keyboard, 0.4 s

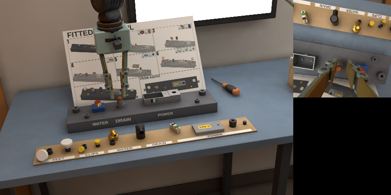R -144 552 1177, -1 100 1, -98 0 -20, 31. Base. Camera 677, -3 45 89, 100 6 0

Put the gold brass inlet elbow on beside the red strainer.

> a11 r1 s92 k1 q8
